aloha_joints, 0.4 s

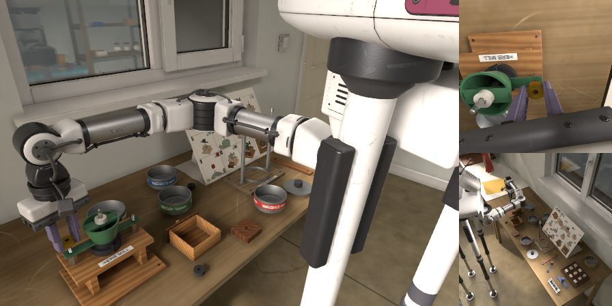R joints -23 91 -88 88 -89 92 -101, 466 520 141, 0 0 -100, -53 85 0, 26. Torso joints 646. Base. Camera -105 416 590, 81 -38 -45, -42 -91 2
[-0.396, 1.584, -1.540, 1.533, -1.561, 1.605, -1.771, 0.24, 0.646, 0.000, 0.000, 0.000]

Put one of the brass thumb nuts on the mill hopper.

[-0.394, 1.572, -1.553, 1.536, -1.572, 1.593, -1.772, 0.00, 0.646, 0.000, 0.000, 0.000]
